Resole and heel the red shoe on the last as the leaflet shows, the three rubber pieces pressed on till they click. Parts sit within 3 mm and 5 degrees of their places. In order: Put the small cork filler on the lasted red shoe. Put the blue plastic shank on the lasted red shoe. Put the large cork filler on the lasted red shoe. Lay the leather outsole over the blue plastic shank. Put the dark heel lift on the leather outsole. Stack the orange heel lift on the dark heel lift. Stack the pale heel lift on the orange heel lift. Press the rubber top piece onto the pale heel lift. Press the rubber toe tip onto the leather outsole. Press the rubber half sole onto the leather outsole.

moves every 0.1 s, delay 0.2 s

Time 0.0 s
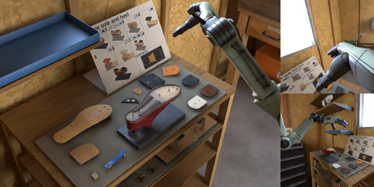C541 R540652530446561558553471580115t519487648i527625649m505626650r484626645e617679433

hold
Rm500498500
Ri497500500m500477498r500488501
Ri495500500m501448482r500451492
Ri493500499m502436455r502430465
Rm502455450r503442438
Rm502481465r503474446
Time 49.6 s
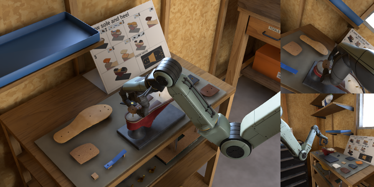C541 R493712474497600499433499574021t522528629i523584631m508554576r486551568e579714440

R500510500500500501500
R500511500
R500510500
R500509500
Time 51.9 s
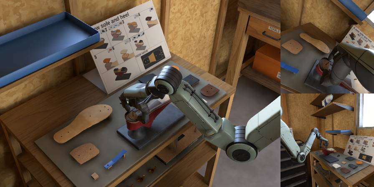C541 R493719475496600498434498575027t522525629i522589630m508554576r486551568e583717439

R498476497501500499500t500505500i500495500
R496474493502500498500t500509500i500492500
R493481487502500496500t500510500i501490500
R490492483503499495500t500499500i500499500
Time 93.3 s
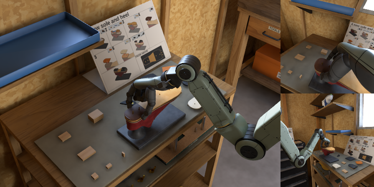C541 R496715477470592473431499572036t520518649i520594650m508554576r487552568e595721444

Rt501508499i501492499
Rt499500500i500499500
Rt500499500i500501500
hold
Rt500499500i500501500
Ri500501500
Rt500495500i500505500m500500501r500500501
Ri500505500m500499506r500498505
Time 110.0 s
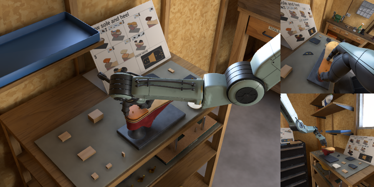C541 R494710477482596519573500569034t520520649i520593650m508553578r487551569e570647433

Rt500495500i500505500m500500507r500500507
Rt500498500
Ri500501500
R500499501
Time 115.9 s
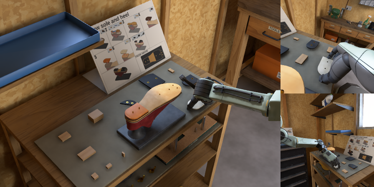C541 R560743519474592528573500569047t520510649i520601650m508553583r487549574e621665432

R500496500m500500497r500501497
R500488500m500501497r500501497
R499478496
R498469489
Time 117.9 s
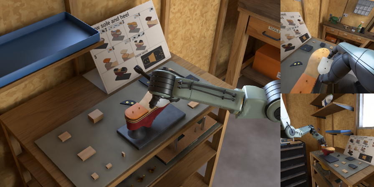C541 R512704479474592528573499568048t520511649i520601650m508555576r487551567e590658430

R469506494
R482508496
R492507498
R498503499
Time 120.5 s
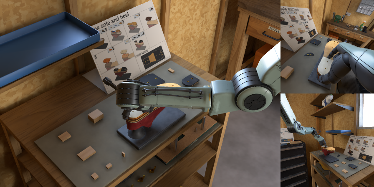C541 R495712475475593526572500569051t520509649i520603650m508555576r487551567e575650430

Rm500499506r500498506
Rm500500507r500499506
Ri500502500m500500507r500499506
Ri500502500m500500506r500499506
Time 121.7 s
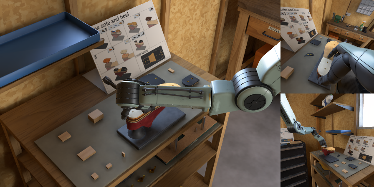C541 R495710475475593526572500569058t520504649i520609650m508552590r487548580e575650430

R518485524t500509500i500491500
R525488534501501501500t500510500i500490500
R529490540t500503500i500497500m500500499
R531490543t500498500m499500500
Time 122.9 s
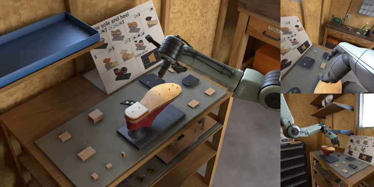C541 R529701521473592528573501569039t519516649i520595650m508552589r487548580e599660441

R527528537t501500500
R527531536502501501500
R527531535r500500499
R526531535
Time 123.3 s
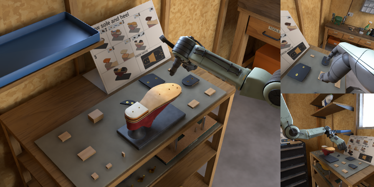C541 R541713538472592528573501569038t520516649i520595650m508552589r487548580e605661444

R524529533
R520526527502500501500
R514522519
R508518511
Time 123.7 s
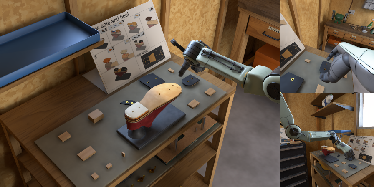C541 R553726553471591529573501569038t520516649i520596650m508552589r487548579e606660449

R503511505
R501504501
hold
hold
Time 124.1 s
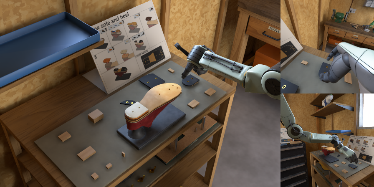C541 R556733558471591531573500569038t520516649i520596650m508552589r487548579e606660453

hold
hold
R499506500
R499513500
R499516500
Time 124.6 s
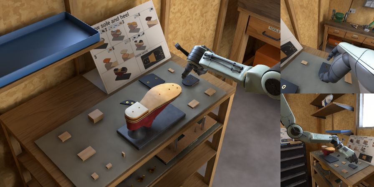C541 R556733558471591531573500569038t520516649i520596650m508552589r487548579e606660452

R500515499
R500513499
R500510500
R500505500
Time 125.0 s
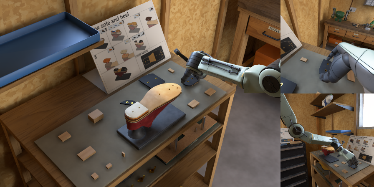C541 R556740557471591531573500569038t520516649i520596650m508552589r487548579e605659454

hold
Ri499501500
Rt499502500i499499500
Rt500505500i500495500
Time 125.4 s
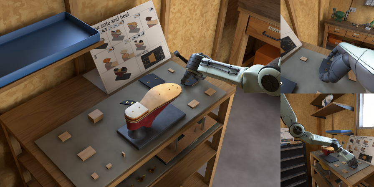C541 R556741558471590532573499568038t520516649i520595650m508552589r487548579e604658455

Rt500508500i500491500
Rt500506500i500493500
Rt500505499m500500499r500500499
Rt500509498i501489498m500500496r500500497
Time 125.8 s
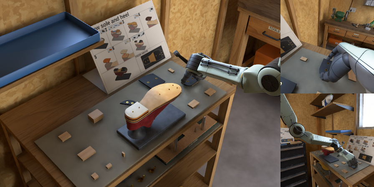C541 R556741558471590532573499568033t520520649i520593650m508552589r487548579e604658455

Rt500513498i502485498r500500496
R500503499m500500496
R500502499m500500496r500500497
Rt500512498m500500496r500500497
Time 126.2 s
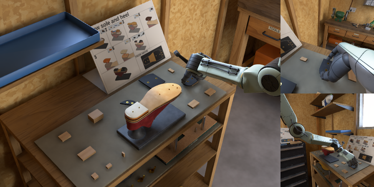C541 R556741558471590532573499568032t521522648i520593650m508553586r487548576e604658455

Rm500500496r500500497
Rm500500496r500501497
hold
R500501499m500500497r500501497
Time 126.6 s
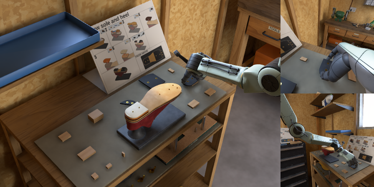C541 R556741558471590531573500568032t521522649i520593650m508553581r487549572e604658455

R499494499
R497485498m500501498r500501497
R489475494
R480470488
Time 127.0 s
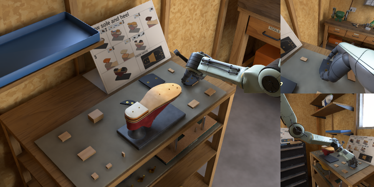C541 R555739557471591531573500568032t520521649i520592650m508553577r487550569e604659455

R472467484r500501499
R466465481
R464464480
R464465478
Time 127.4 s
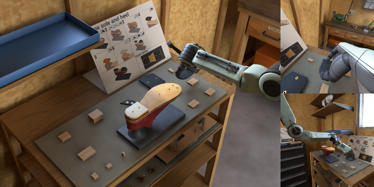C541 R544723551471590531573500568032t520521649i520592650m508554576r487551567e602659451

R464468474
R465471470
R467477464500500501500
R468482460
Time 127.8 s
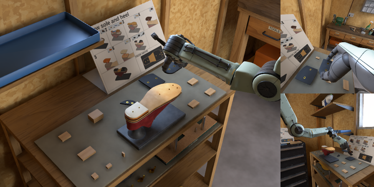C541 R530710541471590531573500568032t520521649i520592650m508554576r487551567e597658449

R471488456
R473493453500499500500
R475497451
R476499450500500500500
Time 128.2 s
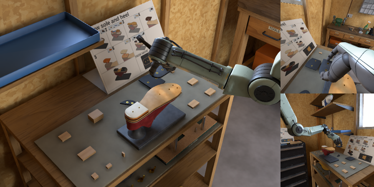C541 R517703523470590532573500568032t520521649i520592650m508554576r487551567e592657445

R477500450
R477501450
R477500450
R478500451
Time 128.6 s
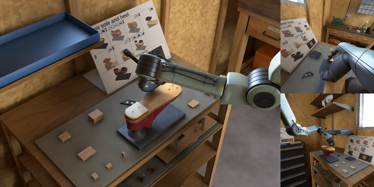C541 R506703501470590533573499568032t520521649i520592650m508554576r487551567e587656438

R480502456500500501500
R483503464
R489506476
R493508487
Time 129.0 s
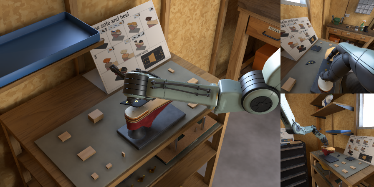C541 R497703481470589534573499568032t520521649i520592650m508554576r487551567e581654431

R498506494
R500501499499499500500
hold
hold
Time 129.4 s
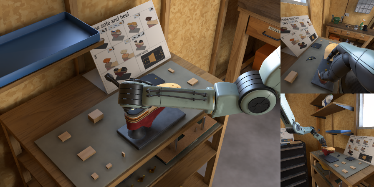C541 R494706476470589533573500568032t520521649i520592650m508554576r487551567e577652429

R500500500
hold
hold
R500501501501502500500
R501503501502503500500
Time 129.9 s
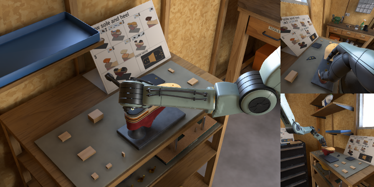C541 R494706476469590532573500569032t520521649i520592650m508554576r487551567e578652429

R501503500
R500504500501501501500
R500504500
R500504500
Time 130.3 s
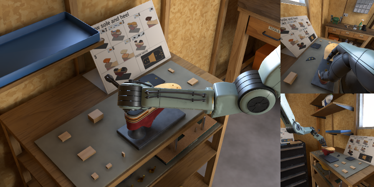C541 R494707476470589535575499567032t520521649i520592650m508554576r487551567e577651429

hold
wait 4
R500506500
R500510500
R500514500
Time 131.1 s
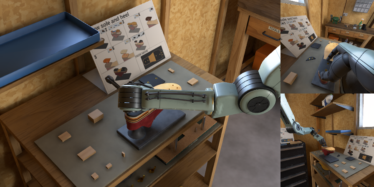C541 R494708476470588536575499566032t521521649i520592650m508554576r487551567e577651429

R500517501
hold
hold
R499516502
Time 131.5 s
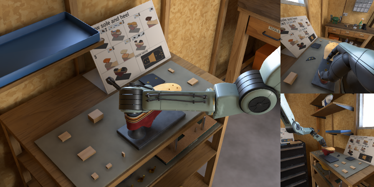C541 R494708476469588537575499566032t522521648i521592650m508554576r487551567e576651429

hold
hold
R499511502
R499507502
R499503502
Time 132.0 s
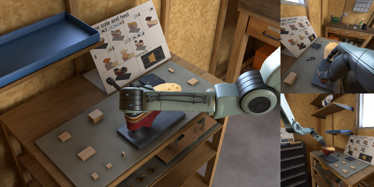C541 R494708476469588537575499566032t522521648i521592650m508554576r487551567e576651429

R500500501
R500499501t499508499i500490498m500500502r500499503
Rt499501500i500498499m500499508r500498506
R500497500t499495500i500504500m500500509r500496509
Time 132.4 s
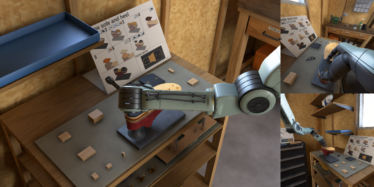C541 R494708476470588536575499566032t521521648i520592650m508554576r487551567e577652429

R500495500t499494500i500505500m500500507r500497508
Ri499505500m499500506r500500507
R500499500t499498500i499502500
Rr500501502
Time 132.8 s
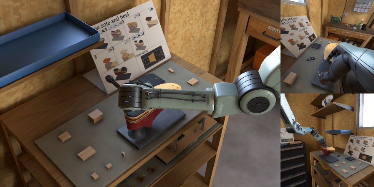C541 R494707476470588535575499566037t520517649i520595650m508553585r487547576e577652429

Rm500500501
R500499500i500499500
R500493500
R500488502t500502500i500498500
R499488508499497499500t500505500i500495500
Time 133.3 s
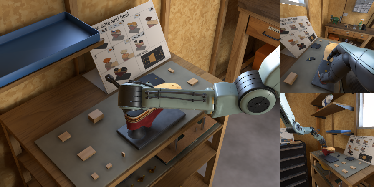C541 R494706476470588536575499566040t519515649i519597650m508553589r487549580e577652429

R498492516499494498500t500509500i500492500
R497499526498492498500t500511500i500490500
R495506533498489498500t501510500i501489500
R494511539497486497500t500509500i501489500
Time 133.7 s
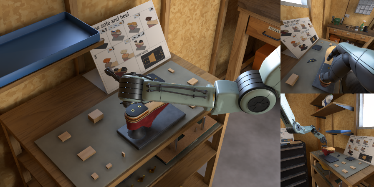C541 R494702481469590532570499571031t519522649i519591650m508553589r487549580e578652432

R494515542497485497500t500509500i500495500
R494519543498484497500t500503500i500495500
R494521542498484497500t500503500i500496500
R494522541498484496500
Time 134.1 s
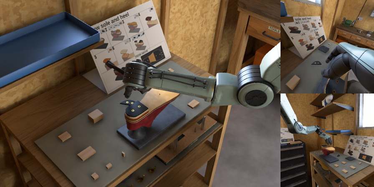C541 R491706496468592523557499582015t519532649i520580650m508553589r487549580e579652437

R494523539498484496500t501507498i501492498m500500498r500500498
R495521534499486497500t500502500i500499500m500500501r500499500
R496517527500489498500m500500501r500500501
R497512519500492499500r500500501
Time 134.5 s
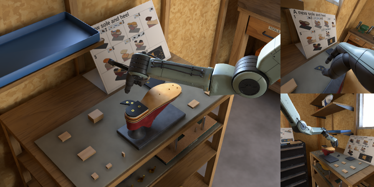C541 R489716514470595511535500594009t520536648i521575650m508553589r487549579e578650446

R498507512500495499500t500499500
R499503505
hold
R500500500
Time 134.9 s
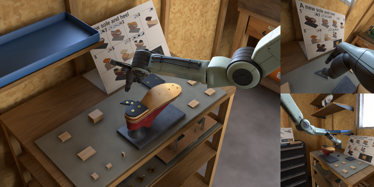C541 R487722523472596506522500598009t520536649i521576650m508553590r487548580e575647452

hold
R501501500
R500505500e501506500
R500513500e501514500
R500520500e501520500
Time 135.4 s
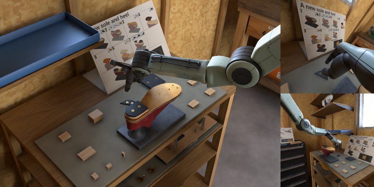C541 R487723523472596507522500598009t520536648i521576650m508553590r487548580e575648452

R500523500e500521500
R500521500e500521500
R500516500e501519500
R500508500e501511500
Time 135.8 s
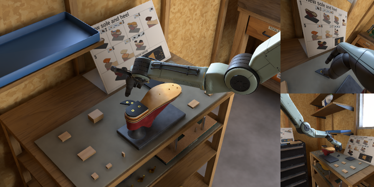C541 R487731523472596507522500598009t520536648i521576650m508553590r487548580e575655452

Re501502500
hold
hold
hold
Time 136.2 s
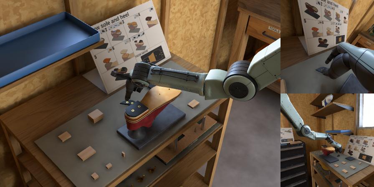C541 R487735523472596507522500598009t520536648i521576650m508553590r487548580e576660452

R500506500
R500512500499499501500
R500515500
R500515501
